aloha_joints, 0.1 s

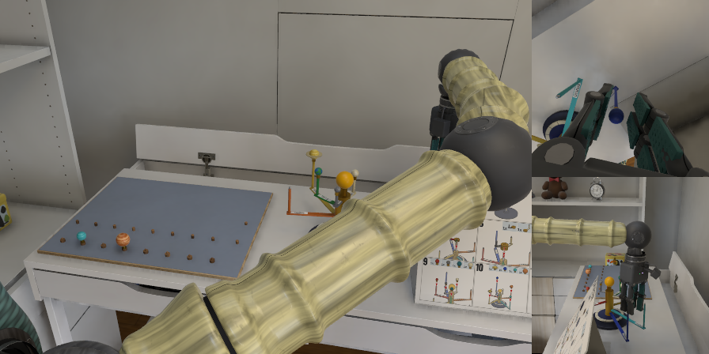R joints 124 55 46 56 -68 -90 44, 814 -726 185, -5 -3 -100, -77 -64 6, 33. Torso joints 475. Camera -195 -419 669, 88 10 -46, 11 -99 0
[2.156, 0.958, 0.801, 0.982, -1.189, -1.578, 0.766, 0.29, 0.475]

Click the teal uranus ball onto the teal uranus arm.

[2.161, 0.955, 0.800, 0.979, -1.187, -1.583, 0.765, 0.29, 0.475]
